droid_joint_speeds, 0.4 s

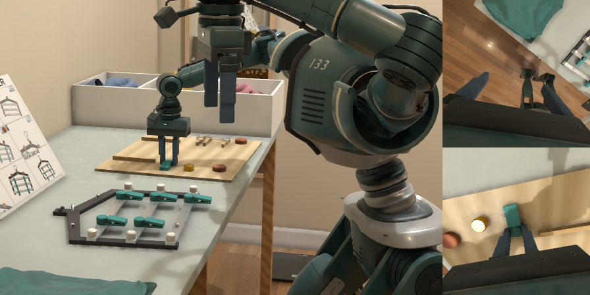R joints 56 95 -75 98 90 -71 -64, 329 -544 24, 0 0 -100, 92 -39 0, 24. L joints 145 63 -115 103 -61 109 -140, 371 330 346, 0 0 -100, 0 -100 0, 110. Torso joints 346. Base. Camera 585 1377 556, -20 -95 -25, -98 20 2

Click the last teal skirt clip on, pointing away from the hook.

[0.03, 0.03, 0.06, 0.03, 0.02, -0.08, 0.00, 0.88, 0.00, 0.00, 0.00, 0.00, 0.00, 0.00, 0.00, 0.00, 0.000, 0.000, 0.000, 0.000]
